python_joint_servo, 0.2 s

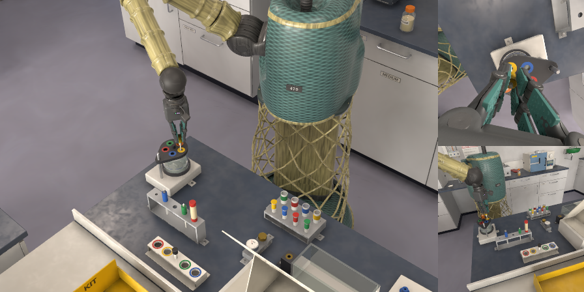R joints 161 49 16 130 -63 -61 15, 539 -330 204, 0 -1 -100, 51 -86 0, 12. Torso joints 650. Base. Camera 1975 354 1556, -70 -26 -67, -31 95 -5
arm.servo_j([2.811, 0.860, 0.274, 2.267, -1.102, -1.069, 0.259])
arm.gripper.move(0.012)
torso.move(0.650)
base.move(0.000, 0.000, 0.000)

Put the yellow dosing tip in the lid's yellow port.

arm.servo_j([2.781, 0.859, 0.255, 2.278, -1.136, -1.020, 0.273])
arm.gripper.move(0.000)
